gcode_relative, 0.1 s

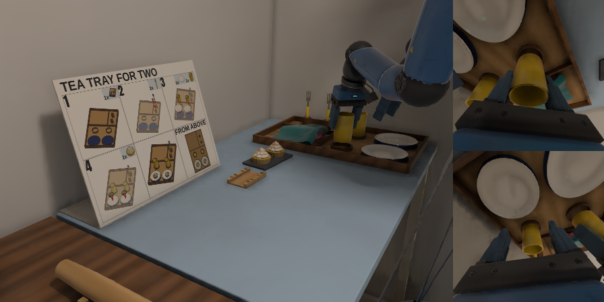R 358 -241 108, 34 -3 -94, 9 100 0, 74. L 434 -106 87, 20 -16 -97, 61 79 0, 59. Base. Camera -87 1016 411, 63 -70 -33, -74 -67 0

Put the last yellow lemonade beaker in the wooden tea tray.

T2 G91 G1 X-0.2 Y0.3 Z-3.3 A0.0 B0.0 C0.0 S52.9
